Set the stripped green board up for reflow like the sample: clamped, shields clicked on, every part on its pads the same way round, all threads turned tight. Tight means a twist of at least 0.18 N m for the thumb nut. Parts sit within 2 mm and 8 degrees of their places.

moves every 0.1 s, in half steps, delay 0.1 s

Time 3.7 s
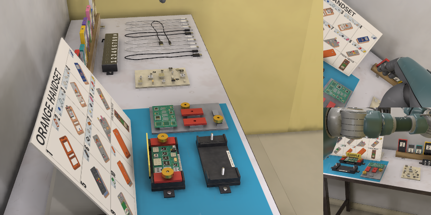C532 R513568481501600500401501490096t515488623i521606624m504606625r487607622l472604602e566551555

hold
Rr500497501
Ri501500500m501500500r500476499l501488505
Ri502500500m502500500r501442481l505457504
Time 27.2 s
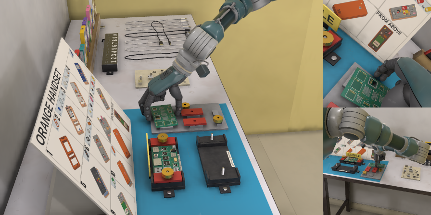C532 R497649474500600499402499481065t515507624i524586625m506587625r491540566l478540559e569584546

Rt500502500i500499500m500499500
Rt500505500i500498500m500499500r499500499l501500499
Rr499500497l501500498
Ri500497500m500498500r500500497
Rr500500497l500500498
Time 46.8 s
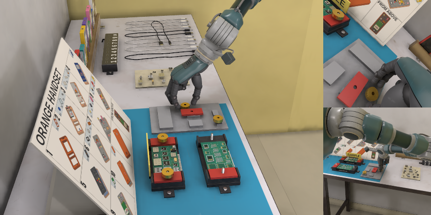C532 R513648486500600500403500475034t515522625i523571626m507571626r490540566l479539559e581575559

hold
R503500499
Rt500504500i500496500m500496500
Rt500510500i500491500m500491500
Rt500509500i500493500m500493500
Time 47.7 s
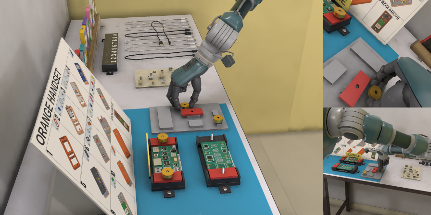C532 R513649486500600500403500475019t515530624i524563625m507564625r491540564l479539558e581576559

Rt500506498i499497499m500495498r500500497l501501497
R503496499
R503486499m500496499r500500497l500500498
R501478498r500500497l500500498
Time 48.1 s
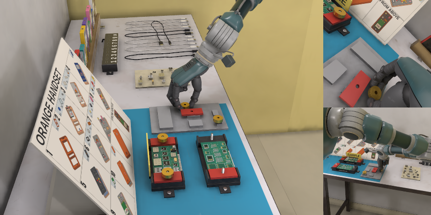C532 R514649486500600500403500475019t515529624i523563625m507564625r491540561l480540555e581576559

R501480498
hold
Rr499501499l500501499
hold
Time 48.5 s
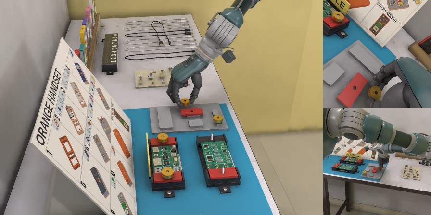C532 R513646486500600500403500475019t515530624i523563625m506564625r490540558l479541552e581575560

hold
R503474499r500501499l500501499
R503452493500498500500
R508438462500490500500
R519444426501476498500t500507499r500501499e467492485
R526462392501450498500e452500470
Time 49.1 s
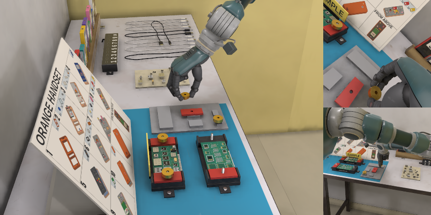C532 R514639483500600500404500473019t515530624i523563625m506564625r490541557l478541552e580573560

R527486379502428501500e446502463
R526498386500410500500
R523500404500400500500t500508498i500497499r499501499
R520498422500400500500t500510498i500496499m500495498
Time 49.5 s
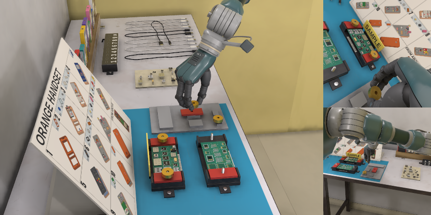C532 R519634461500600501425501434019t515530624i523563625m506564625r490542557l478542551e569573553

R516498433499402502500t501511497m500494498e443476454
R514498437498404499500
R514500439500402500500t501511497i499495499m500493498
R514500437500400500500i499494498
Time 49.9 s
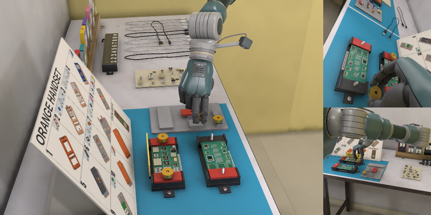C532 R522634447500600501484501401018t515530624i524562625m506564625r489543556l478542551e558569543

R514498437500396500500
R516498438498394499500
R517498436500394500500
R517500436500396500500e453500365
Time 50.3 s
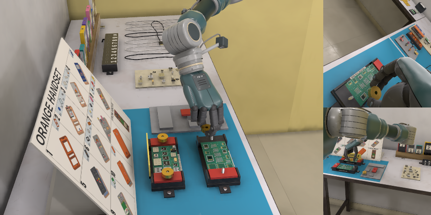C532 R525634435500600500553500415018t515530624i524562625m507564626r489543556l478542551e547573524

R517498436499396502500e460490357
R516500438499396502500e472488353
R516500438501396503500e486488350
R517504442502402501500e499486357
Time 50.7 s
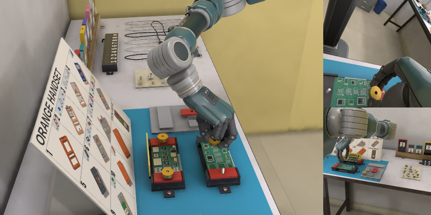C532 R527634422500600499596500471018t515530624i524562625m507564626r489543556l478542551e539572496

R515504446502410501500
R512516459500432500500
R508528473500456500500
R504528491499478502500i499496499l500500499
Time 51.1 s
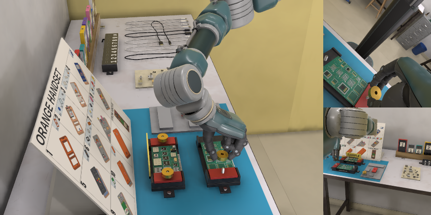C532 R530635412500600500595500532018t515530624i524562625m507564626r489543556l478542551e540570471

Rt501508498i499497499m499495497
R502502501
Rm500495498
Rl500500501
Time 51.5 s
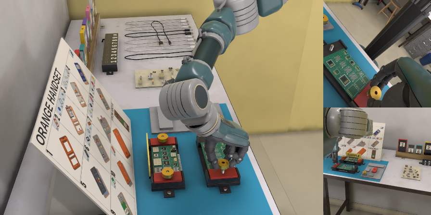C532 R530639410500600500591500541018t515530624i523562625m506563625r489543556l478542551e542571467

hold
hold
R502500501
hold
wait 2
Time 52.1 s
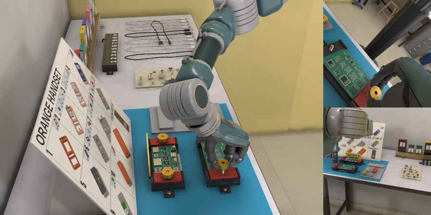C532 R530639410500600500591500541018t515530624i523562625m507564625r489543556l477542551e542571467

R505502504
R506504507
R506504507
hold
R503500499
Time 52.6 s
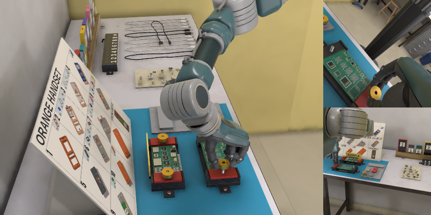C532 R531640411500600500591500541018t515530624i523562625m507564625r489543556l477542551e541572469

hold
hold
hold
R503498499
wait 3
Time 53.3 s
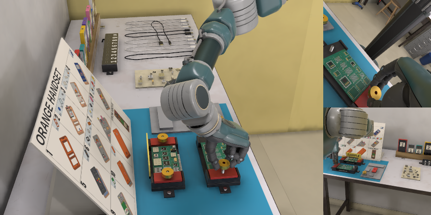C532 R531640411500600500591500541018t515530624i523562625m507564625r489543556l477542551e541572469

R503504499
R503510499
R503514499
R502514501
hold
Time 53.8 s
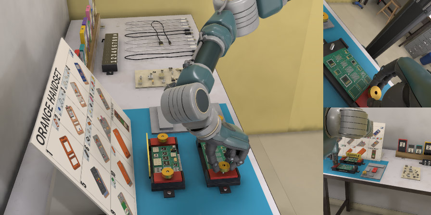C532 R531642411500600500591500541018t515530624i523562625m507564625r489543556l477542551e542573468

hold
hold
R502500501500550500500t500510497l501500500e495510535
R504500501500600500500t500511497i500496499m499494498
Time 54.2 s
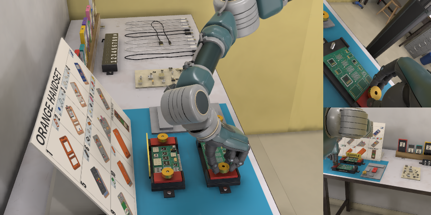C532 R531643411500600500592500539018t515529624i523562625m507563625r489543556l477542551e542573468

R503500503501628498500t500513497i500495499e492524613
R504500501498628499500t501514496i499495499m499492497
R504498500498630499500t502515496i499495499e505518627
R504498500498628499500t503514496
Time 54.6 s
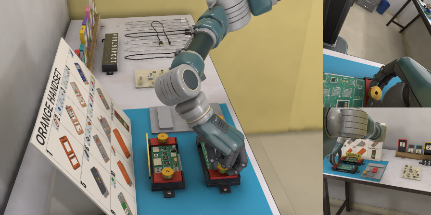C532 R531643411499600500590501457017t513530624i524561625m506564625r489543556l478542551e541577487

R503500499498616499500
R503500499498602499500e513494581
R503500497500592500500
R503500497500586500500e512498546
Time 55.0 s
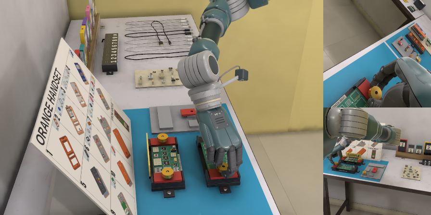C532 R532643411500600500534500406017t514530624i524561625m506564625r489543556l478542551e543579508

R503500497499584502500
R503500497499582502500
R503500497500586500500e527550508
R501500496500592500500
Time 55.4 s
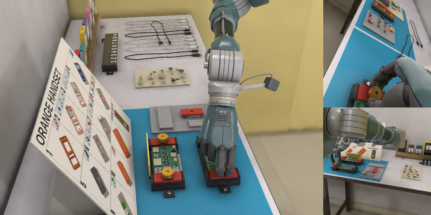C532 R532643411500600500477500403017t514530624i524561625m506564625r489543556l478542551e546580515

R501500498499600502500
R501500498501614503500
R499502497502624501500e530574419
R499502497502630501500
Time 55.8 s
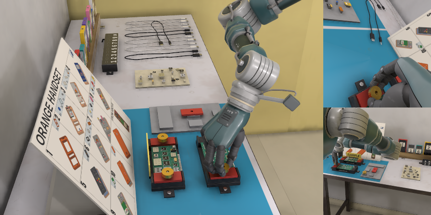C532 R532643410501600499418500442017t514531624i524562625m506564625r489543556l478542551e553594511

R499500497502630501500e530556381
R498500499502632501500
R500500500502612501500
R502500501504566501500
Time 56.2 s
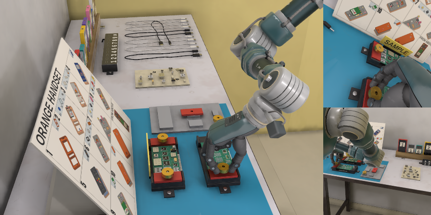C532 R531643410500600498404501527017t514530624i524561625m506563625r489543556l478542551e559606489

R502500501504524501500
hold
Rt502511498i499497499m500494498
Rt502509498m500495498
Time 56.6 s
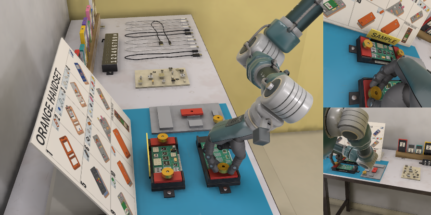C532 R531643410500600500410500544017t515530624i524561625m506563625r489543556l478542551e562609481

Rt501504499i500499499m500498499
R503500499500498500500t500500499i501500500m500501500
Rt500499500i500501500m500501500
R503498499500494500500t500499500i500502500m500502500
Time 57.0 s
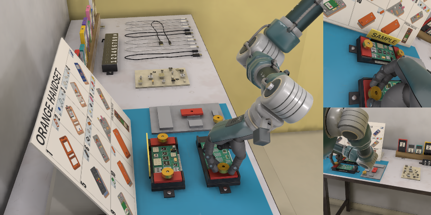C532 R531643410500600500410500543020t515528624i524562625m506564625r489543556l478542551e562609481

R501498498500458500500t500498500i499502500m500502500e479484541
R503498499500412500500t500496500i500505500m500504500r500500501
R504500501500380500500t500495500i500506500m500505500r501498503l500500503e460456616
R506500502500372500500t500497500r500498506l501498505
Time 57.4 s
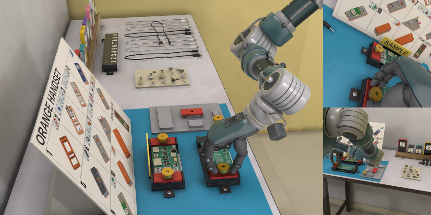C532 R531643410500600500400500506027t515525624i524566625m506568625r489543556l478542551e559606489

R504498501500370500500i500503500m500502500r500499504l500499503e468434612
R504498500500370500500l501498505
R504496500498380499500r500500502
R504498500498394499500e466422542
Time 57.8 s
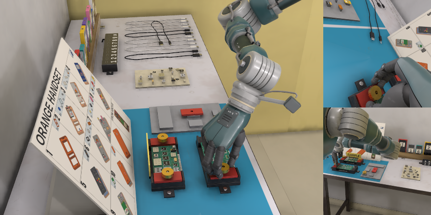C532 R532643411500600501432501426032t515523624i524570625m506570625r490541561l478540557e552594510

R503496499498404499500r500500502l500500502
R500496500498412499500r500500502
R500496500498416499500r500500502
R500498500498418499500r500500502
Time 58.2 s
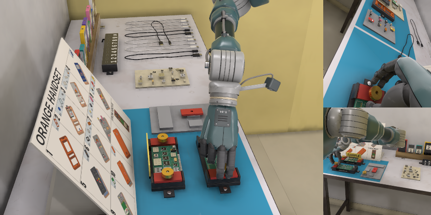C532 R532643411500600501491501400032t515523624i524570625m506570625r490541564l478539560e546580515

R501498498498416499500
R501498498500412500500e496522451
R503500499500406500500e499532433
R503500499500392500500
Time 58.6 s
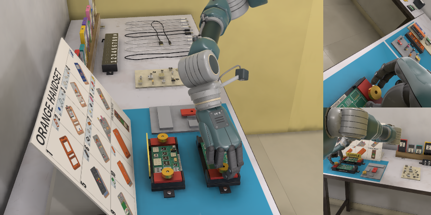C532 R532643411500600501548501412032t515523624i524570625m506570625r490541566l478539560e543578508

R501500498500380500500
R501498498500372500500
R501500498501370503500t500504500i500497500m500497500e493472370
R500500500501370503500t500509500i500492500m500491500
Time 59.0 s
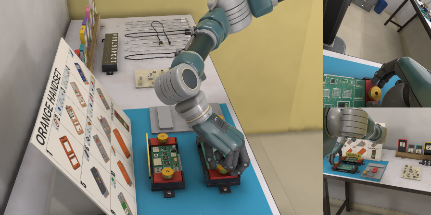C532 R531643411501600499597499475032t515523624i524570625m506570625r490541566l478539560e541579488

R498498499501384503500t500511500i500489500m500488500
R500498500502428501500t501504499i500498500m500498499
Rt500508497i499500499m500499498r500500498l501500498
Rt499513495i499499498m500498497r500500497
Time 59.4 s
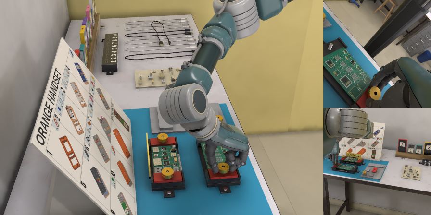C532 R531643411501600499592499539020t517528625i524563625m506564625r490541566l478539560e542575469

R502500501501512503500t500513496i499497499m500496498l501501497
R504500501501556503500t500513496i500496499m500495498r500500497e491504539
R506500502501600503500r500500497l501500498
R504498501500624500500l500500498
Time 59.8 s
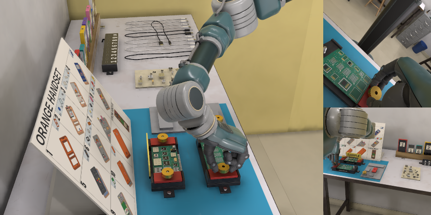C532 R531643411500600500599500517018t516530624i523562624m506564624r490541562l479540557e542575471

R504498500498630499500r500500497l500500498e502530624
R504498500500632500500l500500498
R503498499500628500500t502512497m500494498r500501497l500501498
R503498497498616499500e518506602
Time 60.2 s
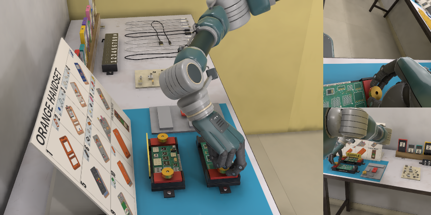C532 R531643411500600501576501435017t515531624i524562624m506564624r490541559l479540554e542580494

R503498497497606501500r500501498l500501498
R503498497497598501500e515498564
R503498497497592501500
R503498497497588501500t502512497i499496499m499493498r500501499l500501499e520522532
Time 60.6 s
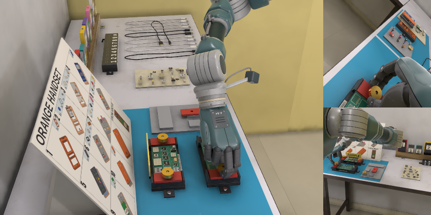C532 R532643411500600501515501401017t516531624i524562624m506565624r490542557l478541552e545580511

R503498497500588500500
R501498496500592500500
R501500496500598500500
R500500496499608502500
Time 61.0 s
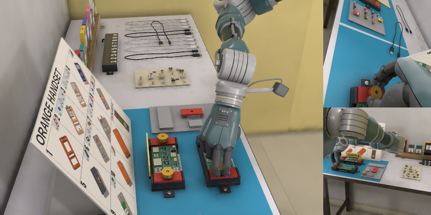C532 R532643411501600501455501411017t517531624i523563625m506564625r490542556l478542551e549587515

R500500496499620502500
R499500497500628500500
R499500497500630500500e534560389
R499500497502622501500
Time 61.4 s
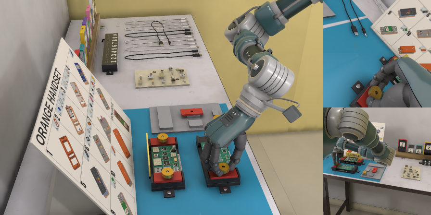C532 R532643410501600499404501473017t517531624i523562625m506564625r490542556l478542551e557602503

R498498499502614501500e528530386
R500498500503590499500e509506413
R500498500502550501500
R500498500502516501500
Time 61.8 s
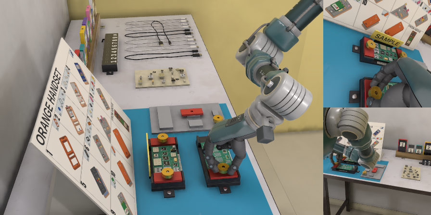C532 R531643410500600499409501542017t517531624i523562624m505563625r490542556l478542551e562609483

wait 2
Rt500507498i500498499m500497499
Rt500501500i500499500m500499500
R502498501500496500500t500499500i500501500m500501500
R503500499500488500500t500499500i500502500m500502500
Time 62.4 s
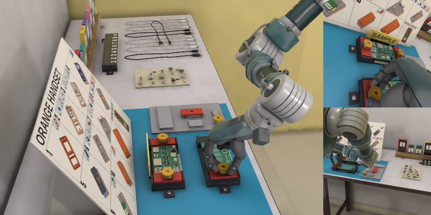C532 R531643410500600500410500544018t517530625i524562624m505564625r490542556l478542551e561608481

R503500499502448501500t500499500i500503500m500503500e478482549
R503500499502404501500t500498500i500503500m500503500
R504500501500376500500t499495500i500505501m500505500r500498502l500499501
R506500502501370498500t498495499m500503500r500498506l501498505e465444620
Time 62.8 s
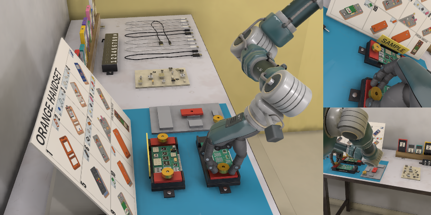C532 R531643410500600500401499513023t517527625i524565624m505567625r490542556l478542551e558605490

R506500500500370500500i500504500m501502500l500499503
R504498500500372500500t499499500i500502500l501499505e466420590
R504498500498384499500r500500502l501499504
R503496499498396499500r500500502e463412539
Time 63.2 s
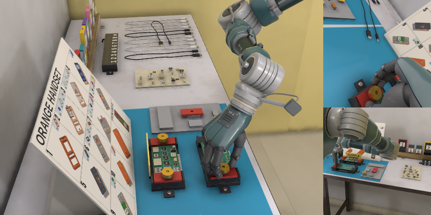C532 R532643411500600502427501431032t516523624i524570625m506570625r490540562l478540555e551593510

R504498500498404499500m500501500r500500502l500499502
R500496500498412499500r500500502
R500496500498420499500r500500502l500500501
R499496497498422499500r500500502
